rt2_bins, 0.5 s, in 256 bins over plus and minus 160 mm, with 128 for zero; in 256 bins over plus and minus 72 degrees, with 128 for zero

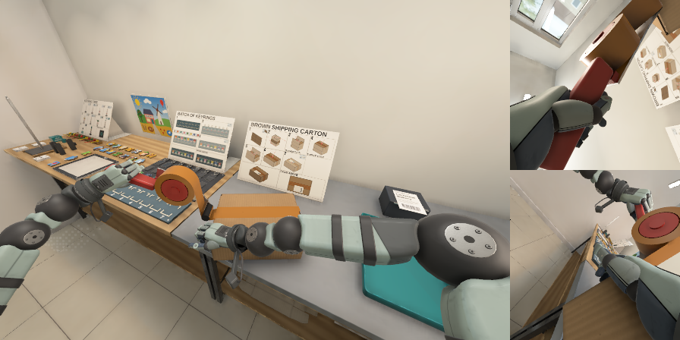R 404 226 47, 10 35 -93, 24 90 36, 0, tips 54 80 67, 19 68 88, 4 71 93, -11 64 88. L 484 469 241, 100 -6 2, 7 87 -50, 0, tips 45 -54 83, 16 -35 99, 4 -22 67, -5 -19 66. Base. Head 15 31. Camera 140 27 495, 83 22 -52, 26 -97 0

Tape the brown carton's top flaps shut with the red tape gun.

0 128 128 128 128 128 128 255 128 128 128 128 128 128 128 128 128 127 129 129 124 143 118 122 126 128 254 125 128 129 128 129 128 128 128 128 128 128 128 128 128 128 128 128
